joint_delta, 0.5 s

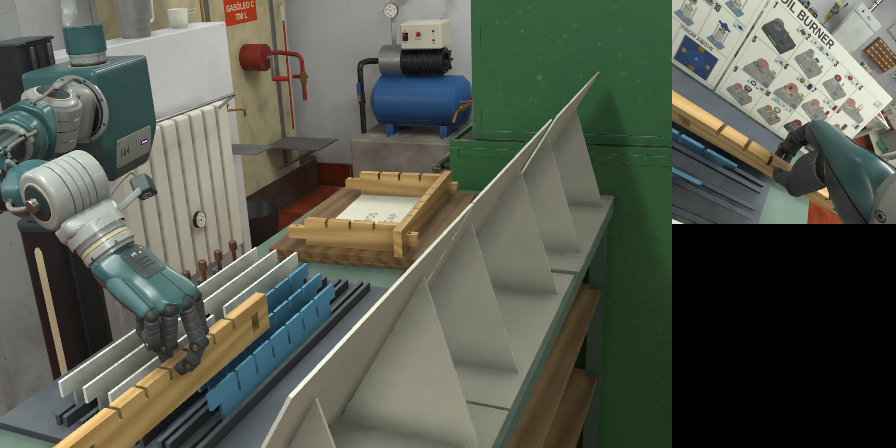R joints 69 81 -57 60 88 -62 -12, 523 -646 126, 0 1 -100, 98 -20 0, 9, tips 15 34 124, 24 58 125, 7 59 125, -10 42 56, -22 41 51. Torso joints 655. Base. Camera 940 -1341 551, -28 90 -34, 96 27 -7

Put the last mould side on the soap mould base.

R607360519437359418575491t503526489i497486495m498488494r500500500l501499501 B500500500
